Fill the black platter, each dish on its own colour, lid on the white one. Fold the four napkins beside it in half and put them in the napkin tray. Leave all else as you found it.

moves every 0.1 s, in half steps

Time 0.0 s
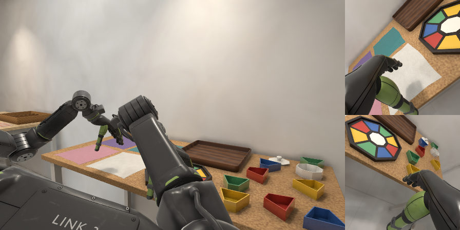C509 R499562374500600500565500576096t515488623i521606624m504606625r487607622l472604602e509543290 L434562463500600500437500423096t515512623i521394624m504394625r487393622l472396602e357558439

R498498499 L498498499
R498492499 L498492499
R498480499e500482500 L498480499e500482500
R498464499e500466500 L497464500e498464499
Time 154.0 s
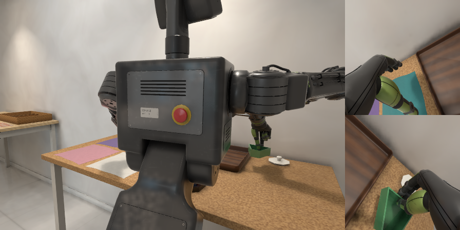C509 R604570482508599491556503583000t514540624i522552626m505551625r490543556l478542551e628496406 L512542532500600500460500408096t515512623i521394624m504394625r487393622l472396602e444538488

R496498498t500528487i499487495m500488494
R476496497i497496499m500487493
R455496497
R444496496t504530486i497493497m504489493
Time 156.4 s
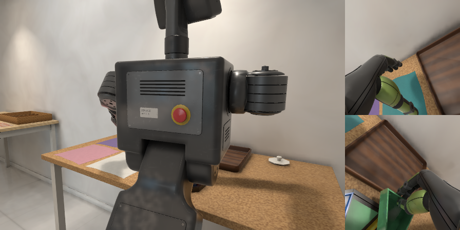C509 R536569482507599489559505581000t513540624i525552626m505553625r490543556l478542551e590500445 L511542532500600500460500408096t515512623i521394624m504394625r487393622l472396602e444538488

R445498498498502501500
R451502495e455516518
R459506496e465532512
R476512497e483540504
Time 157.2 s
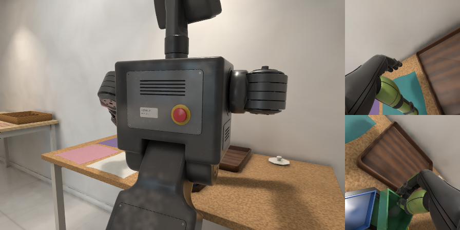C509 R526573482507599488559505580000t513540624i525551626m505553625r490543556l478542551e580509449 L511542532500600500460500408096t515512623i521394624m504394625r487393622l472396602e444538488

hold
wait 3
R503498497
hold
hold
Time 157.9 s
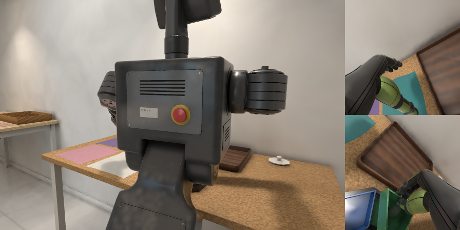C509 R526573481507599488559505580000t514540624i526551626m505553625r490543556l478542551e580509449 L511542532500600500460500408096t515512623i521394624m504394625r487393622l472396602e444538488

hold
R500498497502502499500e497510500
R499500496e494518500
R499504496503504497500e492524499
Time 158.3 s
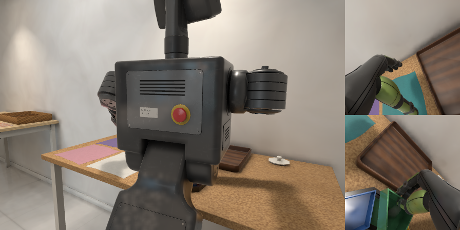C509 R526573481508599489560504580000t514540624i526551626m505553625r490543556l478542551e580511449 L511542532500600500460500408096t515512623i521394624m504394625r487393622l472396602e444538488

R499506498506504495500t507528487i494486494e487524501
R499508498506504495500
R499508496505504496500e489524499
R497504497505504496500e495528497
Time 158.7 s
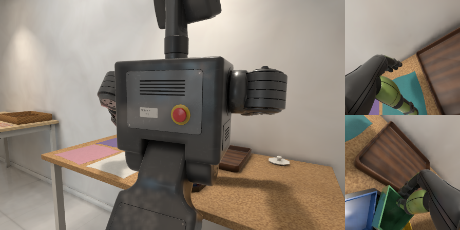C509 R526575481511599492563499578000t515540624i521553626m505551624r490543556l478542551e578515449 L511542532500600500460500408096t515512623i521394624m504394625r487393622l472396602e444538488

R500502497e495524497
Re499508498
hold
Rt504528487i499483493m500488493
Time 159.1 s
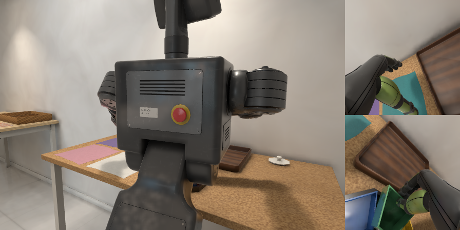C509 R525576481512599493563498577000t515540624i522553626m505551624r490543556l478542551e577518448 L511542532500600500460500408096t515512623i521394624m504394625r487393622l472396602e444538488

R500498497
Rt504532484i496482492m499486492
Rt505536480i492486493m498483489
R500496497m497483489
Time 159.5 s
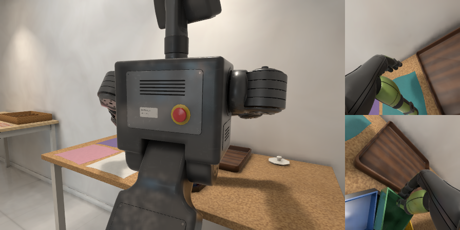C509 R525576481512599493563498577000t514540624i518552626m506551624r490543556l478542551e577518448 L511542532500600500460500408096t515512623i521394624m504394625r487393622l472396602e444538488

R500494497i500482491m498484490
R500492497i501481491
R502492499t505535481
R502492499
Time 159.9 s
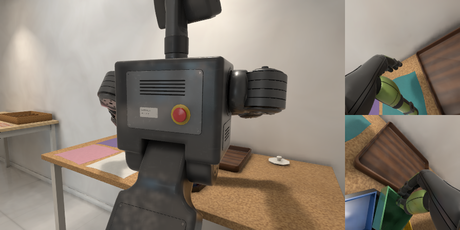C509 R525575481512599493563498577000t516540624i522552626m506551624r490543556l478542551e577518448 L511542532500600500460500408096t515512623i521394624m504394625r487393622l472396602e444538488

hold
R500494497i497482492
hold
hold
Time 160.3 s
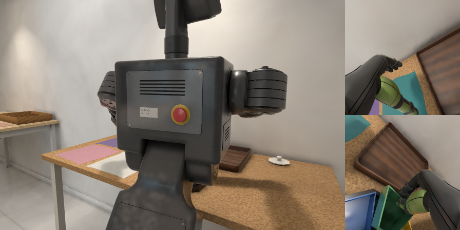C509 R525574481512599493563498577000t515540624i520553626m506551624r490543556l478542551e577517449 L511542532500600500460500408096t515512623i521394624m504394625r487393622l472396602e444538488

Rt503535481i498481491
hold
hold
R502498496501498502500i495485493
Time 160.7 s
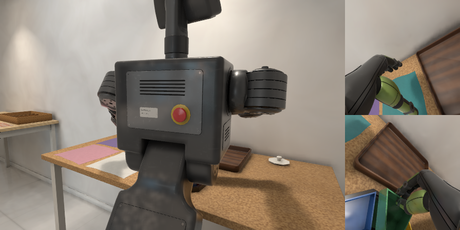C509 R525574481512599493563498577000t515539624i526550625m506552625r490543556l478542551e577517449 L511542532500600500460500408096t515512623i521394624m504394625r487393622l472396602e444538488

R503498497500494503500
R503498497500492503500i494487494
R503498497500490506500
R503500497500488506500
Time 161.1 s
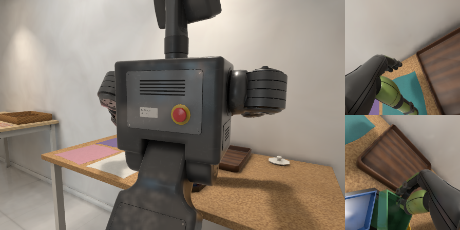C509 R526575481509599494558500581000t515539624i528549625m506552625r490543556l478542551e579517448 L511542532500600500460500408096t515512623i521394624m504394625r487393622l472396602e444538488

R503500497500486506500e519484497
R502500496498486504500
R503498497498488504500e514480498
R503498497500488506500
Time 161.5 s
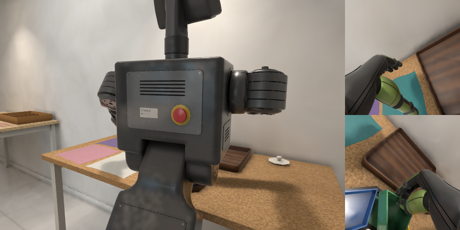C509 R526575481507600493551502586000t515539624i528549625m506552625r490543556l478542551e583514447 L511542532500600500460500408096t515512623i521394624m504394625r487393622l472396602e444538488

R503500497500490506500
R503504497498494504500
R500504497
hold
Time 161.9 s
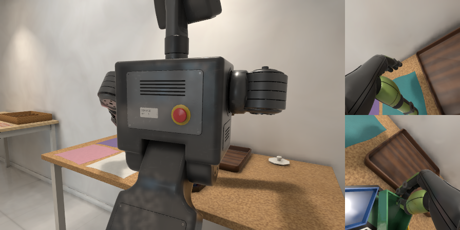C509 R526576481505600493546504588000t515539624i528549625m506552625r490543556l478542551e585513446 L511542532500600500460500408096t515512623i521394624m504394625r487393622l472396602e444538488

Rt505536481i492487494m498482489
R500498497
Ri493485493
Ri497482492
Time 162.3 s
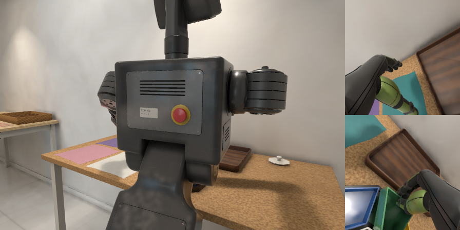C509 R526576481505600493546504588000t516539624i527551626m507551625r490543556l478542551e585514446 L511542532500600500460500408096t515512623i521394624m504394625r487393622l472396602e444538488

hold
hold
hold
Ri498481491m498485490
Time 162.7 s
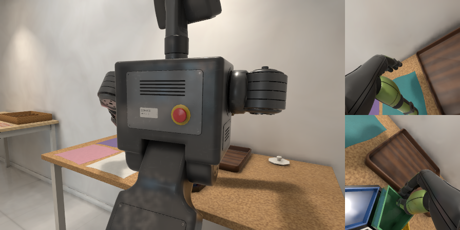C509 R526576481505600493546504588000t515540624i521553626m506550624r490543556l478542551e585514446 L511542532500600500460500408096t515512623i521394624m504394625r487393622l472396602e444538488

hold
hold
hold
Rt503536481i496483492
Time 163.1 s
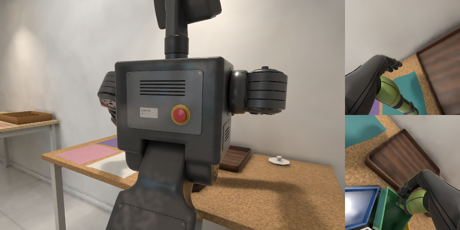C509 R526576481505600493546504588000t515539624i523552626m506551624r490543556l478542551e585514446 L511542532500600500460500408096t515512623i521394624m504394625r487393622l472396602e444538488

hold
hold
hold
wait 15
Rt502536481m498485491
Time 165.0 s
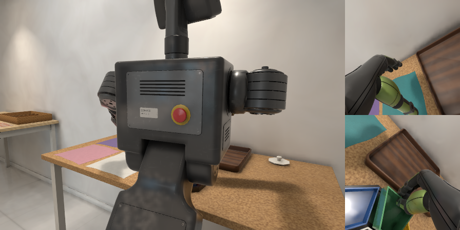C509 R526576481505600493546504588000t515540624i522552626m506551624r490543556l478542551e585514446 L511542532500600500460500408096t515512623i521394624m504394625r487393622l472396602e444538488

hold
hold
hold
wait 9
Ri497484492
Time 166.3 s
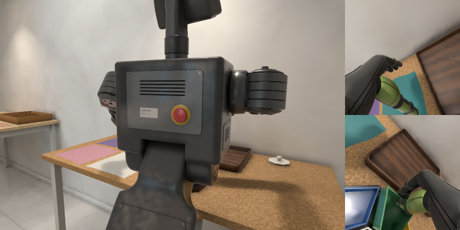C509 R526576481505600493546504588000t515540624i522552626m507551624r490543556l478542551e585514446 L511542532500600500460500408096t515512623i521394624m504394625r487393622l472396602e444538488

hold
Ri497485493
R502498499500502497500i496488495m497483490
R502498499500504497500t502536481i495491496m497483489
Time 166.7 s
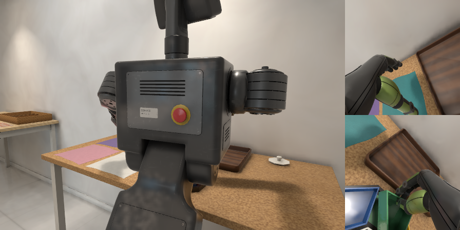C509 R526576481505600493547504588000t515539624i527549625m508552625r490543556l478542551e585514447 L511542532500600500460500408096t515512623i521394624m504394625r487393622l472396602e444538488

R502498499499504498500
R502498499500506500500
R500496497502506499500i495488495
R500496497500504497500
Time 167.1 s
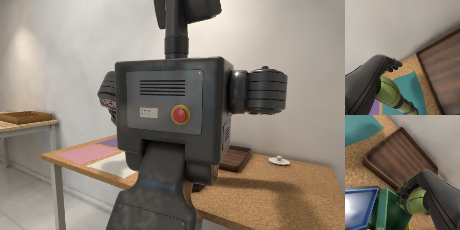C509 R526576481506600493550503586000t514540624i525551626m506552625r490543556l478542551e584514447 L511542532500600500460500408096t515512623i521394624m504394625r487393622l472396602e444538488

R500498500499504498500
Ri495487494
R500498497500502500500
hold
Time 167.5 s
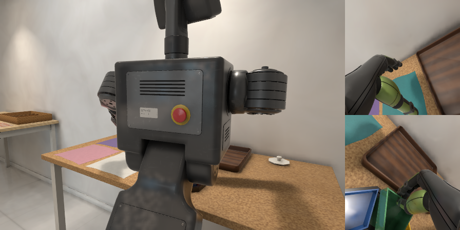C509 R526576482507599492552503585000t514540624i523552626m506552625r490543556l478542551e583514447 L511542532500600500460500408096t515512623i521394624m504394625r487393622l472396602e444538488

Rt504535481i497484493
hold
Ri496486494
Ri494491496m498482489
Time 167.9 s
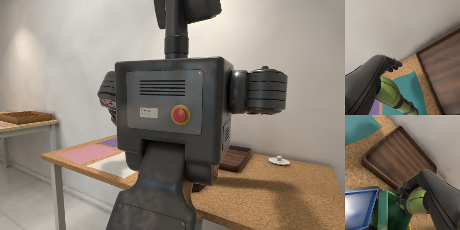C509 R526576482507599492552503585000t514540624i527550625m507552625r490543556l478542551e582514447 L511542532500600500460500408096t515512623i521394624m504394625r487393622l472396602e444538488

hold
Rt504536480i495489495
Ri495486494
hold
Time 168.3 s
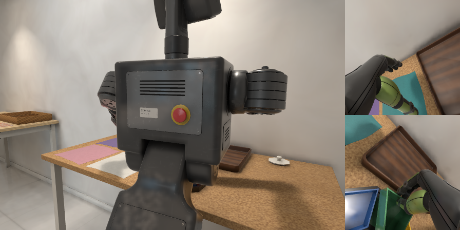C509 R526576482507599492552503585000t514540624i525552626m506552625r490543556l478542551e582514447 L511542532500600500460500408096t515512623i521394624m504394625r487393622l472396602e444538488

hold
hold
Rt504535481i496484493
hold
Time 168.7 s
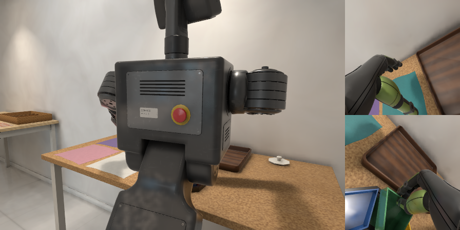C509 R526576482507599492552503585000t515540624i526552626m506552625r490543556l478542551e582514447 L511542532500600500460500408096t515512623i521394624m504394625r487393622l472396602e444538488

Ri495486494
R502496499500502500500i493491496
R503496500
R504496502502504499500i494488495
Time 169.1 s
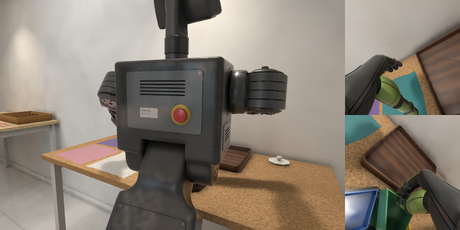C509 R526576482507599492553503585000t514540624i524552626m506552625r490543556l478542551e582514447 L511542532500600500460500408096t515512623i521394624m504394625r487393622l472396602e444538488

R505496503502504499500i495484493
R504498505500506497500
R505496506500506497500i497482492
R507498505502506499500i501479490m499485491
